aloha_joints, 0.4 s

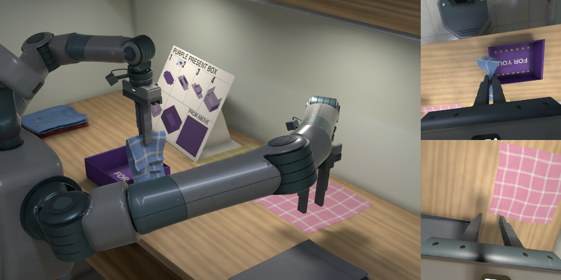R joints 105 32 -107 72 -71 83 -52, 723 -235 887, -3 8 -100, 100 0 -3, 49. L joints 110 45 -91 115 -71 96 -109, 519 216 977, 0 0 -100, -1 100 0, 9. Torso joints 564. Base. Camera -381 -1306 1754, 54 73 -41, 79 -61 -3
[1.927, 0.791, -1.586, 2.011, -1.247, 1.673, -1.894, 0.07, 1.826, 0.557, -1.864, 1.263, -1.237, 1.455, -0.914, 0.38, 0.564, 0.000, 0.000, 0.000]

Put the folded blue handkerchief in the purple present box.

[1.921, 0.901, -1.576, 2.025, -1.255, 1.719, -1.991, 0.04, 1.826, 0.557, -1.864, 1.264, -1.237, 1.455, -0.913, 0.38, 0.564, 0.000, 0.000, 0.000]
